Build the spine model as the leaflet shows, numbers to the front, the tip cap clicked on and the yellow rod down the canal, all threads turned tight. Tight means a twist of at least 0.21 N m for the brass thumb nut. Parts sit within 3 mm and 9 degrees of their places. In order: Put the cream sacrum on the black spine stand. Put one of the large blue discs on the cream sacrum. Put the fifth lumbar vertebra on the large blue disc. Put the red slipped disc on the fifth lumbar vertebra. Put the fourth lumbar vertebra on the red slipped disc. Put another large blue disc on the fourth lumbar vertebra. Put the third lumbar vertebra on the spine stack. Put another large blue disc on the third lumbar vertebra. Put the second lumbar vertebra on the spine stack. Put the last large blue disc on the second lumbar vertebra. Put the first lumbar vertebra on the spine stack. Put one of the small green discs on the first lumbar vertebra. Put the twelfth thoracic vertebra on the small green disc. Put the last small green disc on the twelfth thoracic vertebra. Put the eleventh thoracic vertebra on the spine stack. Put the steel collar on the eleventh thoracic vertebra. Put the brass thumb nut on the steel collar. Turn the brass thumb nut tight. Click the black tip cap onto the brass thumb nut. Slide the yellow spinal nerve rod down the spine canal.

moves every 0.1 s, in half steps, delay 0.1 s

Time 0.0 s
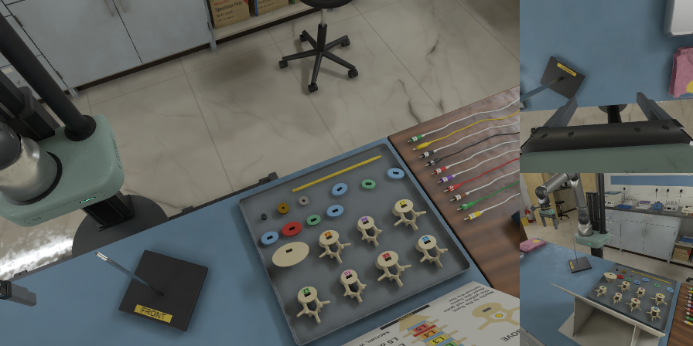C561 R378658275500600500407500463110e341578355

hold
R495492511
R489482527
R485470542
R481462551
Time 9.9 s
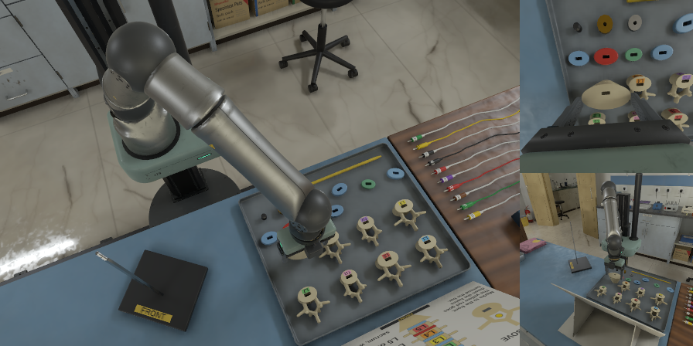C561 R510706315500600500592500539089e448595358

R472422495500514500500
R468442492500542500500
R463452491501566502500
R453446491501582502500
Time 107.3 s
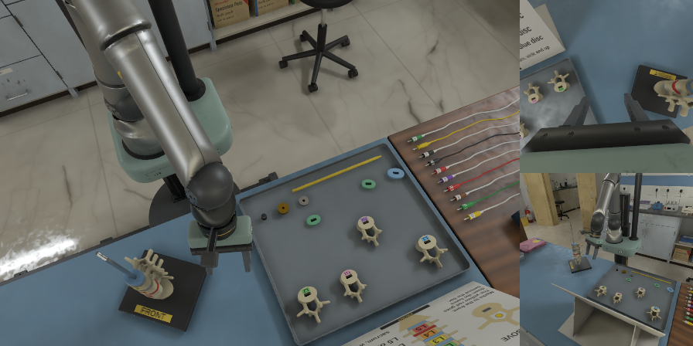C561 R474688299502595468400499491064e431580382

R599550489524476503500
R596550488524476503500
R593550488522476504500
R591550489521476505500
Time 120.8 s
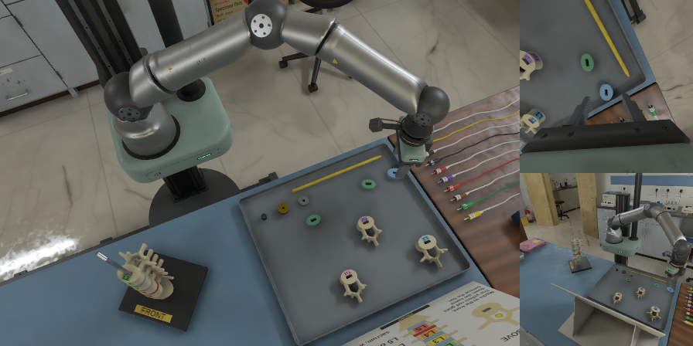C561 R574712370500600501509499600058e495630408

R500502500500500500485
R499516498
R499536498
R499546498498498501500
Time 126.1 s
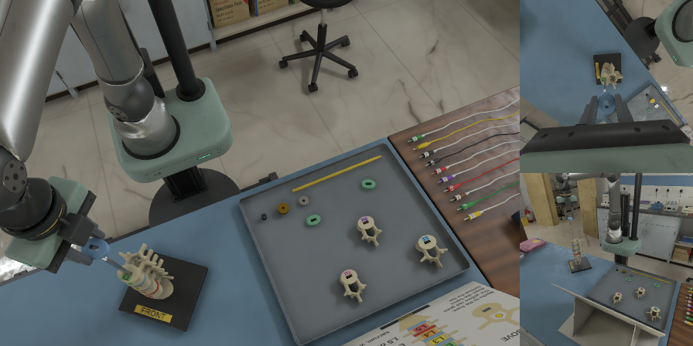C561 R425637295500600500528500596030e426579386

R497504499
hold
hold
R502502499
R502506499
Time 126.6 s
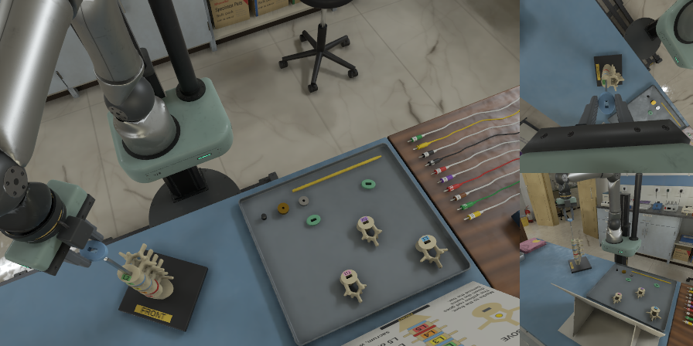C561 R424638295500600500527500596030e426579385

R502508499
R500506500
R500504500
hold
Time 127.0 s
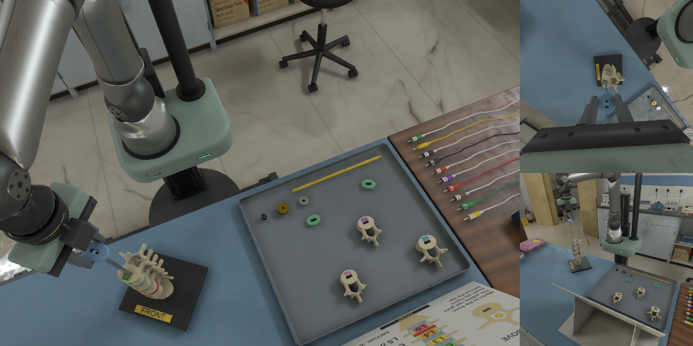C561 R425639295500600500527500596030e426579385

hold
R500528500
R500556500
R500560500
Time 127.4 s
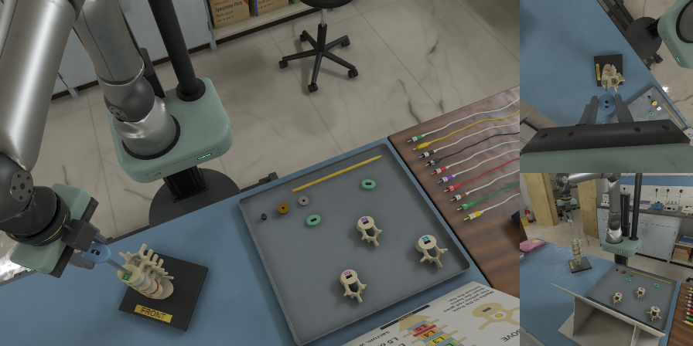C561 R425642295500600500527500596030e426579385

R500550500499500503500
R500530500504500517500
R500508500509500530500e558518485
R500498500509500535500e566522484
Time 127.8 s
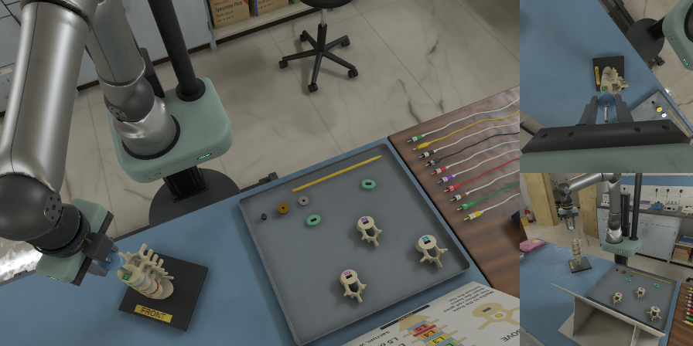C561 R424653295495600502527500596030e430580383

R500496500510500537500
R500496500510500537500
R500498500510500537500
R500498500509500535500
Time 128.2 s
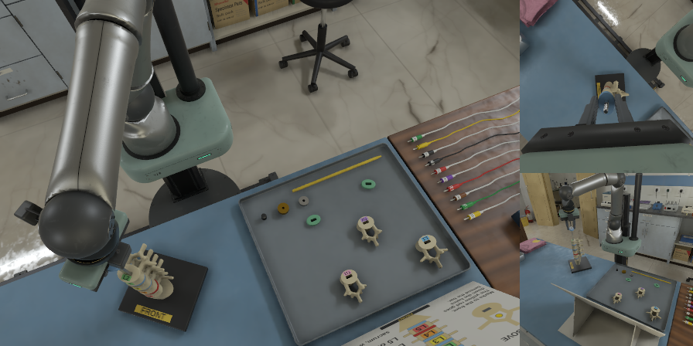C561 R424652295464593510528500596030e448587378

R500498500509500535500
R500498500510500537500
R502498499511500534500
R502500499505500518500
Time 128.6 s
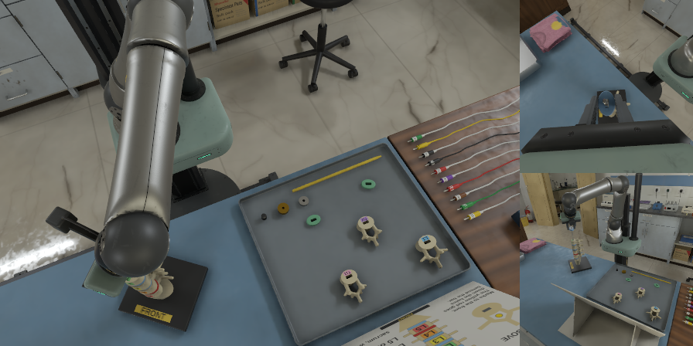C561 R424652295440578517528500596030e460595374

hold
hold
R500526500501500497500
R500554500
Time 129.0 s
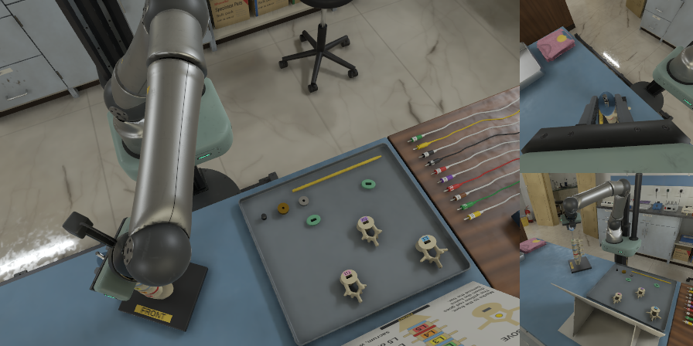C561 R424652295436575518528500596030e462596374

R500568500
R500568500
R502556499
R500538500
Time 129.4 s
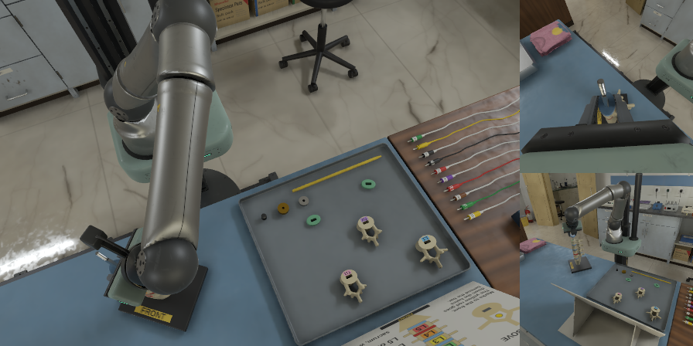C561 R424667295437575519528499596030e465600371

R500518500
hold
hold
R500500500500500500532
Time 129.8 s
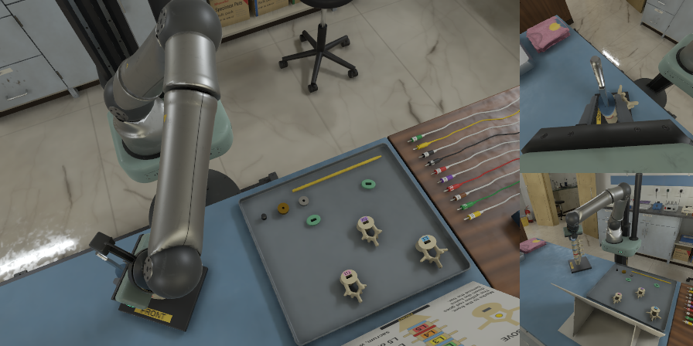C561 R424670295437575518528500596030e466601371

hold
hold
hold
R513492498
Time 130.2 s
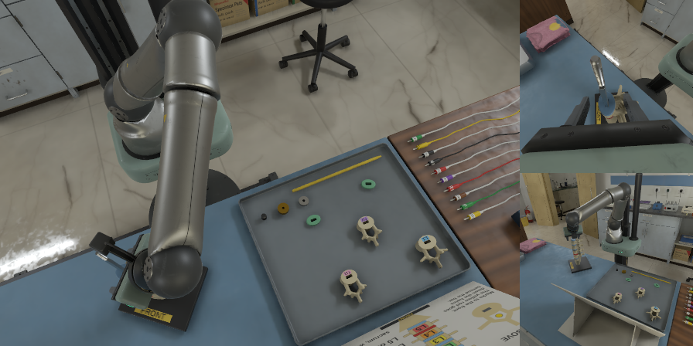C561 R424670295437575518528500596062e466601371

R538476491
R561468487
R578472491
R584488499500486500500
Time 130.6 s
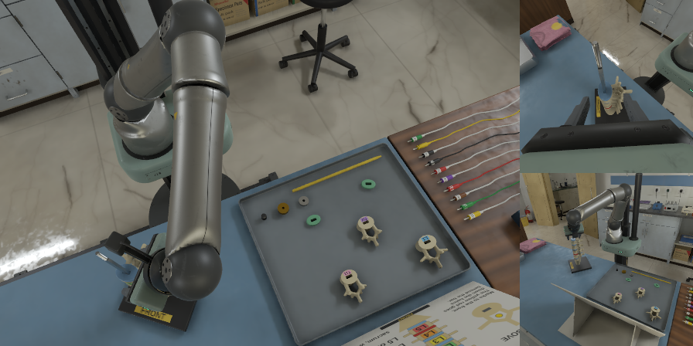C561 R437664293437576518528500596062e468603371

R578506505500464500500
R580518511500452500500
R592524515500450500500
R601526517500450500500
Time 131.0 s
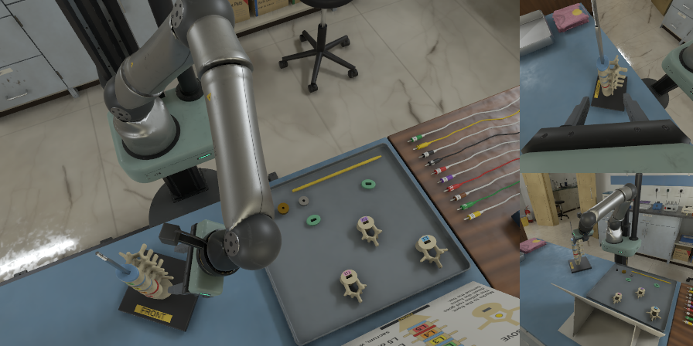C561 R456667295434575497495500600062e471602381

R602528518499450498500
R603528517499450498500
R604528519500452500500
R606528518500452500500
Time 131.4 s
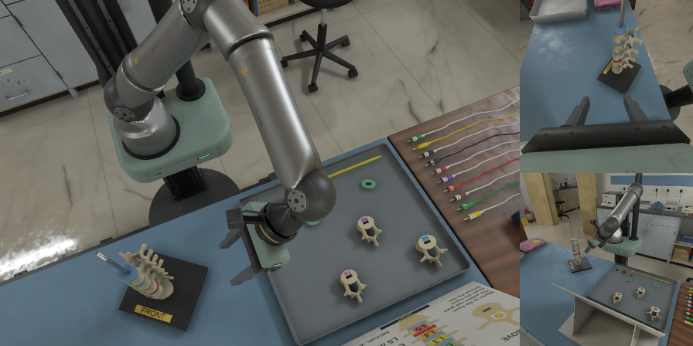C561 R479674299440575473458500591062e474602391

R606528518500450500500
R607528519500450500500
R607528519499452498500
R608526521501452497500
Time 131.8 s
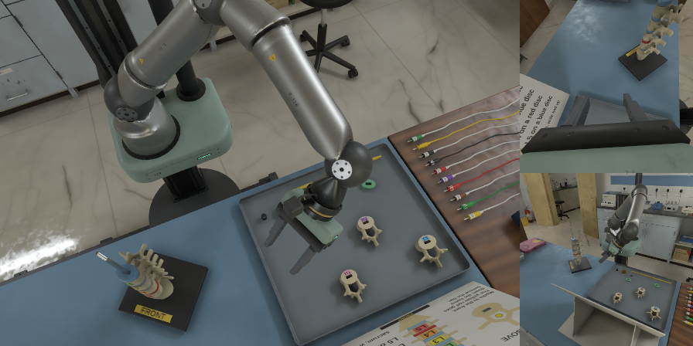C561 R503680303455575452427500569062e477604398

R608526521502450499500
R606528520500448500500
R597526519500446500500
R596526520503448498500
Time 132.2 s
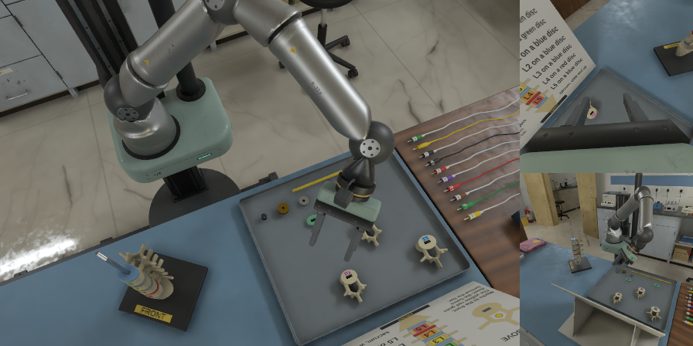C561 R527686307477576439406499535062e480607401

R598530523511454495500
R600536526518462495500
R601540528524468496500
R602544530528468498500
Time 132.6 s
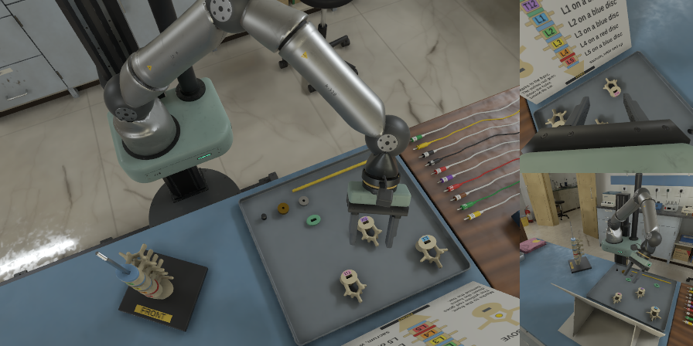C561 R546692313495582443400500508062e481609397

R601544531533466502500
R599546532536462503500
R598546535537462504500
R586540531532466508500
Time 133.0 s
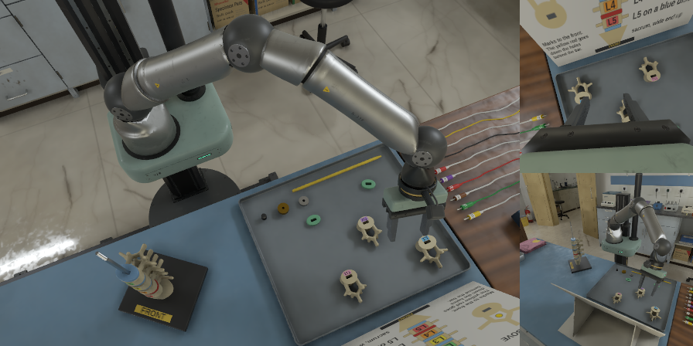C561 R572703321507595468403499477062e490625379

R569534523526472506500
R543522514517482503500
R518510505508492502500
hold
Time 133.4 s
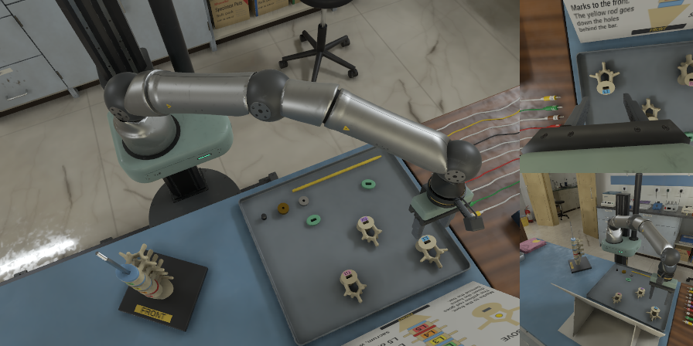C561 R582708325507598482407500463062e495643371

hold
hold
hold
R497500499
hold
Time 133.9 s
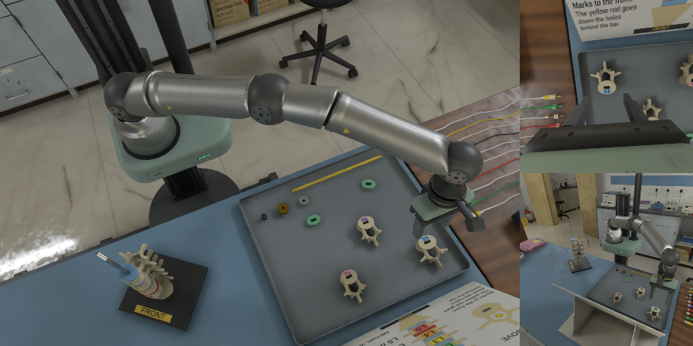C561 R582708325507598482407500463062e495643371

hold
hold
R502514496487500495496
R503528493476500490500
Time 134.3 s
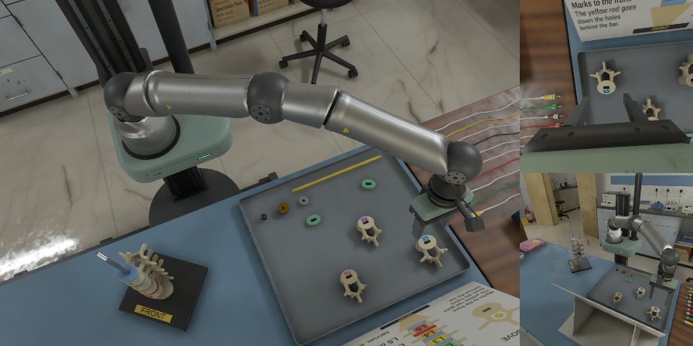C561 R582709324508598481407500463062e495640373

R504530495473498489500
R503530491472498487500
R502528492475500488500
R501524494479500490500
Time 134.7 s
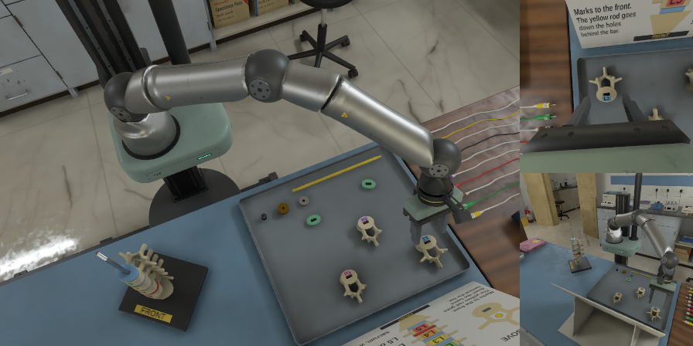C561 R583716323516591461408500462058e495634382

R503528493484500494500
R503526493489500498500
R502516496494500499500
R500504500
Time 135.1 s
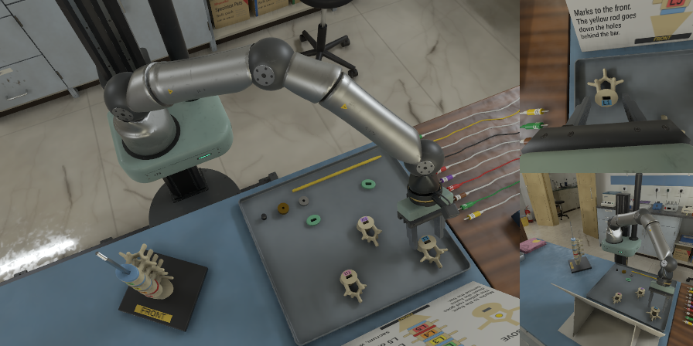C561 R583721321520586452407500462058e497636386

hold
R500500500
R500500500500500500460
R500500500500500500460
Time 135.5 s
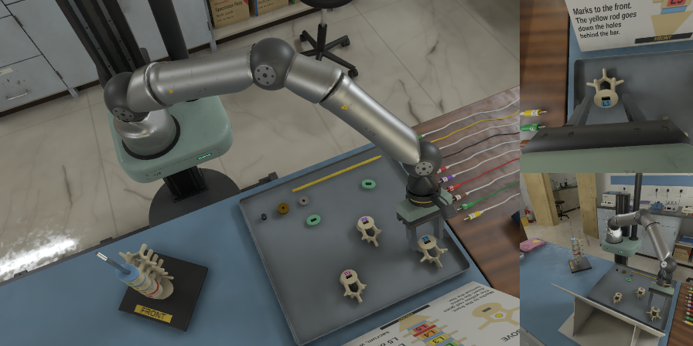C561 R583721321520585452407500462054e497636386

R500500500500500500460
R500500500500500500490
R500494500500500500490
R500470500500500500490
R494442499
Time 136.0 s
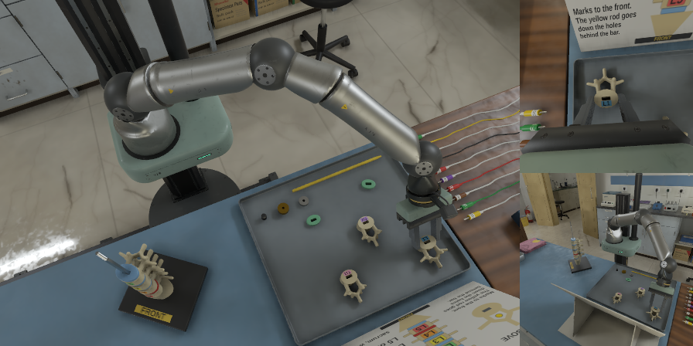C561 R583720321520585452407500462043e496635386

R476426492500498500500
R457426483500494500500
R435438476503480501500
R418454471505466504500
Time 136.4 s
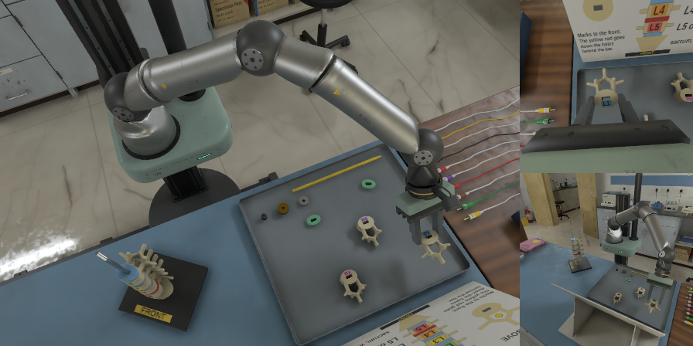C561 R576705319522585453409500458043e487618385

R409460470505464504500
R408462471504470502500
R407462473504476502500
R407460476502476503500
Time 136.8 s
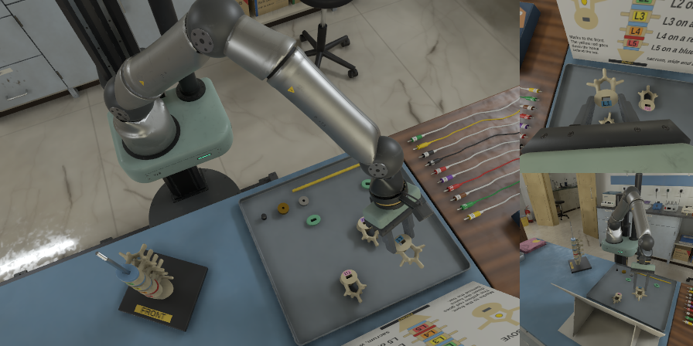C561 R559697313531587461421500438043e473604378

R417462484502468503500
R426462490503458501500
R428462493503450501500
R425458496501446502500
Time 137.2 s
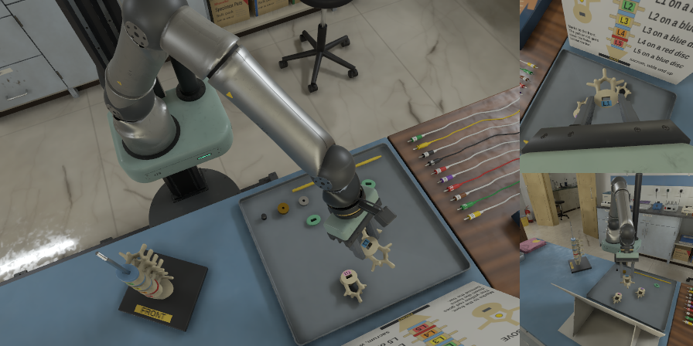C561 R538687309540588473443500418043e446590368

R420454496501446502500
R413450496503446501500
R407448495503448501500
R407448495503448501500
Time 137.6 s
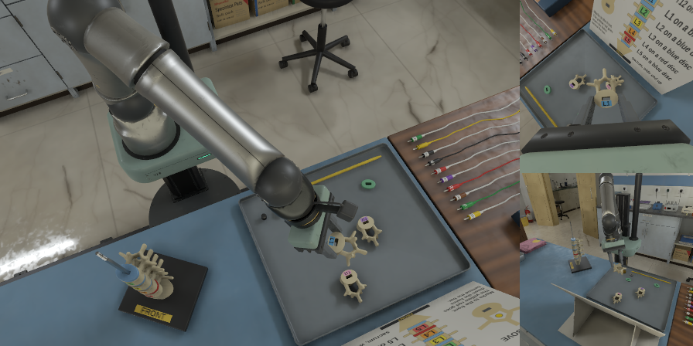C561 R519677309546588490481499402043e426585365

R407450498503446501500e449488510
R406450496501446502500e460490512
R406448493501448502500
R403448493501448502500
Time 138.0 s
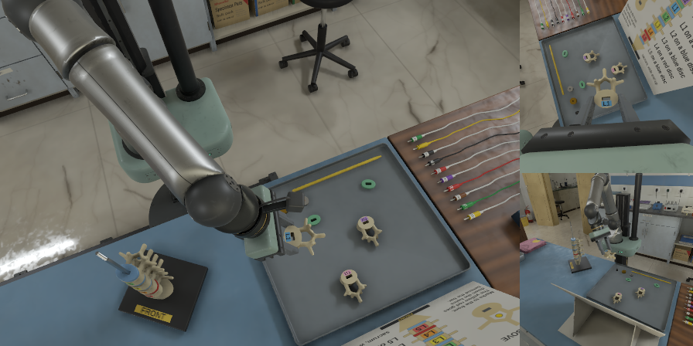C561 R498665308545589509521499402043e415582368

R403448496501448502500
R403448496501448502500
R402448491501448502500
R402448491502446503500
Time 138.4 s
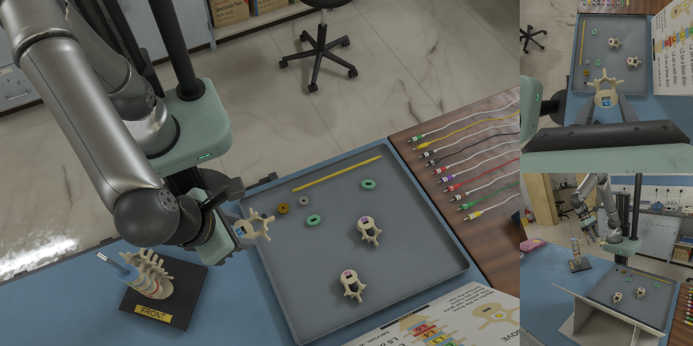C561 R476654307537589525558499418043e410581369

R403450493502446503500
R410456491503448501500
R421462491503450501500
R430466489503456501500
